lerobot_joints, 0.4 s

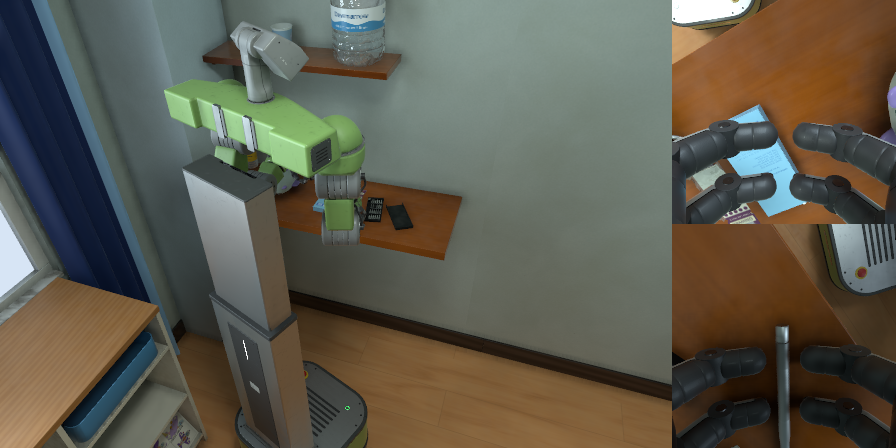R joints -38 2 43 50 140 118 15, 445 84 917, 0 0 -100, -96 29 0, 19, tips 18 -18 130, 18 18 130, -18 17 130, -18 -17 130. L joints 16 -30 80 66 114 155 -2, 425 298 1057, 1 0 -100, 16 99 0, 8, tips 18 12 130, 18 -12 131, -18 -12 130, -18 12 130. Torso joints 848. Base. Camera -700 -900 2093, 58 54 -61, 65 -76 -4
{"right_j1.pos": -37.7, "right_j2.pos": 2.1, "right_j3.pos": 43.5, "right_j4.pos": 50.3, "right_j5.pos": 140.2, "right_j6.pos": 117.7, "right_j7.pos": 14.7, "right_grip.pos": 15, "right_thumb_x.pos": 18.4, "right_thumb_y.pos": -17.8, "right_thumb_z.pos": 130.1, "right_index_x.pos": 18.4, "right_index_y.pos": 17.6, "right_index_z.pos": 130.2, "right_middle_x.pos": -18.4, "right_middle_y.pos": 17.4, "right_middle_z.pos": 130.2, "right_ring_x.pos": -18.4, "right_ring_y.pos": -17.2, "right_ring_z.pos": 130.3, "left_j1.pos": 16.2, "left_j2.pos": -30.5, "left_j3.pos": 80.1, "left_j4.pos": 66.4, "left_j5.pos": 113.6, "left_j6.pos": 155.3, "left_j7.pos": -1.9, "left_grip.pos": 6, "left_thumb_x.pos": 18.4, "left_thumb_y.pos": 12.4, "left_thumb_z.pos": 130.4, "left_index_x.pos": 18.4, "left_index_y.pos": -11.8, "left_index_z.pos": 130.7, "left_middle_x.pos": -18.4, "left_middle_y.pos": -12.2, "left_middle_z.pos": 130.2, "left_ring_x.pos": -18.4, "left_ring_y.pos": 11.8, "left_ring_z.pos": 130.3, "t1.pos": 847.6, "forward.pos": 0.0, "left.pos": 0.0, "turn_left.pos": 0.0}

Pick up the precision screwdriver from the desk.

{"right_j1.pos": -37.7, "right_j2.pos": 2.1, "right_j3.pos": 43.3, "right_j4.pos": 50.2, "right_j5.pos": 140.3, "right_j6.pos": 117.5, "right_j7.pos": 14.8, "right_grip.pos": 6, "right_thumb_x.pos": 18.4, "right_thumb_y.pos": -11.6, "right_thumb_z.pos": 130.1, "right_index_x.pos": 18.4, "right_index_y.pos": 11.5, "right_index_z.pos": 130.1, "right_middle_x.pos": -18.4, "right_middle_y.pos": 11.3, "right_middle_z.pos": 130.2, "right_ring_x.pos": -18.4, "right_ring_y.pos": -10.6, "right_ring_z.pos": 130.3, "left_j1.pos": 16.2, "left_j2.pos": -30.4, "left_j3.pos": 80.1, "left_j4.pos": 66.3, "left_j5.pos": 113.6, "left_j6.pos": 155.4, "left_j7.pos": -2.0, "left_grip.pos": 7, "left_thumb_x.pos": 18.4, "left_thumb_y.pos": 12.5, "left_thumb_z.pos": 130.5, "left_index_x.pos": 18.4, "left_index_y.pos": -11.8, "left_index_z.pos": 130.6, "left_middle_x.pos": -18.4, "left_middle_y.pos": -11.4, "left_middle_z.pos": 130.2, "left_ring_x.pos": -18.4, "left_ring_y.pos": 11.2, "left_ring_z.pos": 130.3, "t1.pos": 847.4, "forward.pos": 0.1, "left.pos": 0.0, "turn_left.pos": 0.0}
